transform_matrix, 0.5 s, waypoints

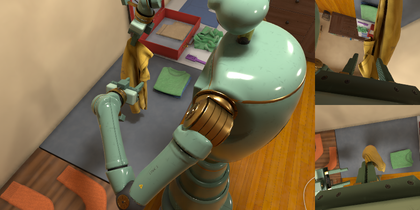R 423 -48 1282, 34 4 -94, 10 -99 0, 3. L 367 63 1180, 5 -94 -35, 100 5 0, 50. Base. Camera 0 624 1862, 27 -57 -78, -90 -44 1
right matrix: 0.933 0.105 0.343 0.423 0.099 -0.994 0.036 -0.048 0.345 0.001 -0.939 1.282; gripper: 0.003
left matrix: -0.015 0.999 0.049 0.367 0.345 0.051 -0.937 0.063 -0.939 0.002 -0.345 1.180; gripper: 0.050
base: 0.000 0.000 0.000

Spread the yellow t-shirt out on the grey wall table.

right matrix: 0.933 0.103 0.345 0.423 0.096 -0.995 0.036 -0.049 0.346 -0.001 -0.938 1.283; gripper: 0.004
left matrix: -0.014 0.999 0.047 0.367 0.345 0.049 -0.937 0.062 -0.939 0.003 -0.345 1.180
